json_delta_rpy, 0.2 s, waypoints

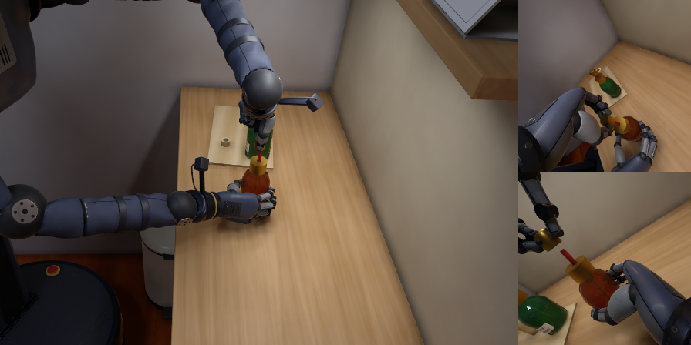R 592 244 60, -1 94 -34, 100 1 0, 59, tips 15 9 124, 21 82 125, 4 84 125, -12 84 121, -28 80 110. L 590 241 204, 0 0 -100, 33 -94 0, 16, tips 15 -31 124, 24 -62 125, 6 -63 125, -10 -43 56, -22 -42 51. Base. Camera 843 -598 865, -21 73 -65, 92 37 11

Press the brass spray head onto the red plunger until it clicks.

{"right": {"rotation": {"roll": 0.0, "pitch": 0.1, "yaw": 0.0}, "grip": 0.46, "thumb": {"thumb_x": 1.7, "thumb_y": 39.4, "thumb_z": -8.9}, "index": {"index_x": -1.1, "index_y": -20.1, "index_z": -3.1}, "middle": {"middle_x": 0.4, "middle_y": -13.1, "middle_z": -2.3}, "ring": {"ring_x": 0.2, "ring_y": -5.1, "ring_z": -0.6}, "little": {"little_x": 0.0, "little_y": -0.2, "little_z": 0.0}}, "left": {"position": {"x": 3.6, "y": -0.5, "z": -3.2}, "rotation": {"roll": 1.6, "pitch": -0.1, "yaw": 1.5}, "grip": 0.01, "thumb": {"thumb_x": 1.0, "thumb_y": -20.0, "thumb_z": -7.0}, "index": {"index_x": -2.0, "index_y": 11.0, "index_z": -4.0}, "middle": {"middle_x": 0.0, "middle_y": 10.0, "middle_z": -4.0}, "ring": {"ring_x": -0.3, "ring_y": 0.5, "ring_z": -0.1}, "little": {"little_x": 0.4, "little_y": 0.0, "little_z": -0.1}}}
